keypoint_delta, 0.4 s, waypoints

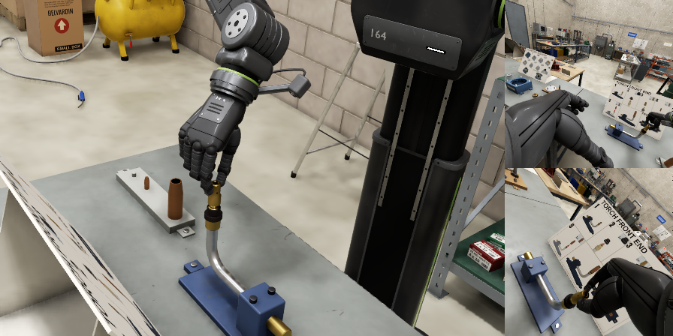R -17 391 638, 0 100 1, -52 1 -86, 7, tips 13 25 104, 13 51 105, 6 37 61, -8 34 54, -18 34 49. L 400 169 629, -75 63 18, 19 -6 98, 81, tips 13 10 103, 18 -89 104, 3 -89 105, -11 -90 102, -24 -88 86. Base. Camera 570, 4 49 87, 100 -9 0

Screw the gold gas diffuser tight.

R501500500495501496500500504t488503500i511498500m500500499r500500499l500500500 L500500500500500499500500499 B500500500
